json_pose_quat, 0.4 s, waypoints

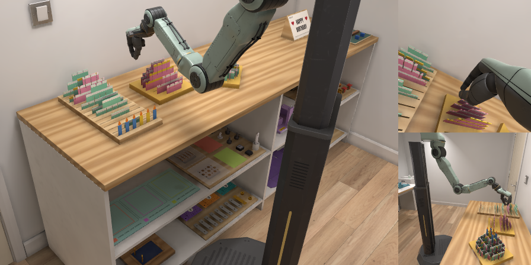R 680 -345 188, 12 -9 -99, 82 -55 15, 0, tips 20 47 147, 22 66 149, 8 52 87, -13 48 77. Base. Camera -168 1098 914, 29 -78 -56, -93 -37 4
{"arm": {"position": [0.680, -0.345, 0.188], "rotation": [0.068, 0.879, 0.470, 0.032], "gripper": 0.000, "thumb": [0.020, 0.047, 0.147], "index": [0.022, 0.066, 0.149], "middle": [0.008, 0.052, 0.087], "ring": [-0.013, 0.048, 0.077]}, "base": [0.000, 0.000, 0.000]}

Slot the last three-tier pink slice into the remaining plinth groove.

{"arm": {"position": [0.744, -0.274, 0.192], "rotation": [0.059, 0.878, 0.473, 0.034], "thumb": [0.019, 0.042, 0.149], "index": [0.022, 0.070, 0.150], "middle": [0.008, 0.052, 0.089], "ring": [-0.013, 0.049, 0.079]}}
